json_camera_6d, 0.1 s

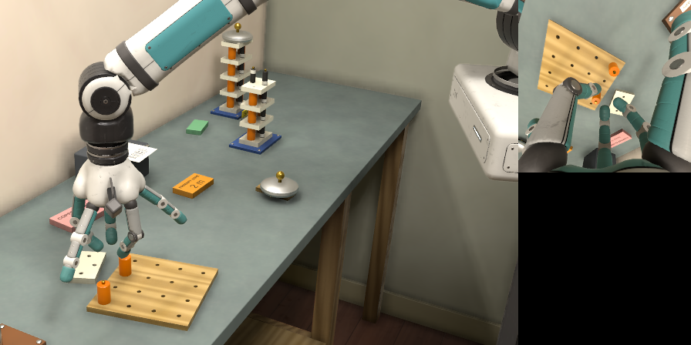R -228 112 1088, -5 90 44, -77 -31 56, 29, tips 0 -22 146, 113 -37 129, 13 18 146, -13 18 146, -112 -37 129. Camera 673, 5 -90 -43
{"arm": {"position": [-0.228, 0.112, 1.088], "rotation": [-0.636, 0.313, -0.706, -0.771, -0.313, 0.555], "gripper": 0.029, "thumb": [0.000, -0.022, 0.146], "index": [0.113, -0.037, 0.129], "middle": [0.013, 0.018, 0.146], "ring": [-0.013, 0.018, 0.146], "little": [-0.112, -0.037, 0.129]}}

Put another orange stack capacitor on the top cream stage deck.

{"arm": {"position": [-0.239, 0.134, 1.067], "rotation": [-0.642, 0.303, -0.705, -0.765, -0.309, 0.565], "gripper": 0.029, "thumb": [0.000, -0.022, 0.146], "index": [0.113, -0.037, 0.129], "middle": [0.013, 0.018, 0.146], "ring": [-0.013, 0.018, 0.146], "little": [-0.112, -0.036, 0.130]}}
